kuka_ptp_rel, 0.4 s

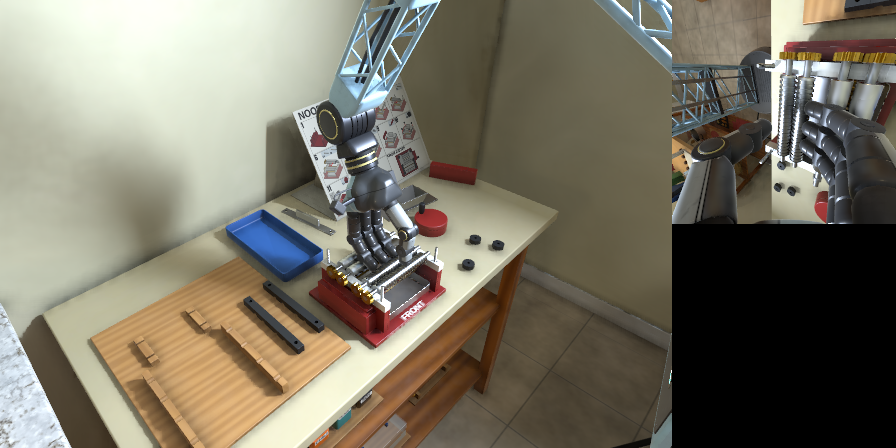R joints -7 48 -14 102 15 60 -5, 604 -19 127, -46 8 -89, 87 -16 -46, 41, tips 0 -29 176, 30 35 179, 0 35 180, -30 35 180. Torso joints 647. Base. Camera 274 587 697, 50 -64 -59, -80 -60 -3

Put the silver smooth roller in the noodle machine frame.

PTP_REL {A1 -0.16, A2 -0.56, A3 0.08, A4 1.46, A5 0.06, A6 -0.94, A7 -0.06}
GRIP(28.2)
SET_index({index_x 0.0, index_y -6.6, index_z -1.0})
SET_middle({middle_x 0.0, middle_y -8.5, middle_z -2.3})
SET_ring({ring_x 0.0, ring_y -6.4, ring_z -0.9})
SET_base({forward 0.3, left 0.0, turn_left -0.01})
